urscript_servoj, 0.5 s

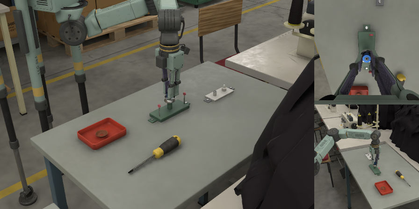R joints -30 108 85 91 72 95 -132, 731 -167 86, 0 0 -100, 93 -37 0, 20. Torso joints 561. Base. Camera 1233 -1251 725, -39 77 -50, 90 44 -2
servoj([-0.5149, 1.8844, 1.4816, 1.5953, 1.2547, 1.6499, -2.3001])
rq_move(212)
set_torso([0.561])
set_base([0.000, 0.000, 0.0000])

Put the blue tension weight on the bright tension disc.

servoj([-0.5160, 1.8792, 1.4868, 1.6004, 1.2599, 1.6431, -2.3018])
rq_move(229)
